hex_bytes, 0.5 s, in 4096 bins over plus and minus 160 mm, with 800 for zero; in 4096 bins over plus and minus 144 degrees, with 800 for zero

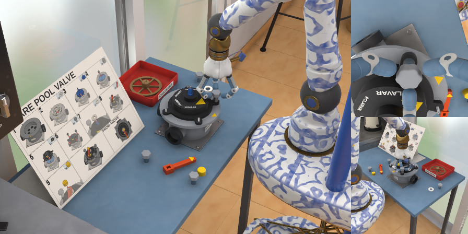R 128 1071 1378, 0 100 0, 1 0 -100, 34, tips 0 -25 133, 22 12 133, -22 12 132. Base. Camera 1195, 0 64 76, 100 0 0

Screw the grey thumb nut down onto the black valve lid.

7FE7FC7F87FF8026F1DAF8008367FB7B37D180085D7CA806800800800
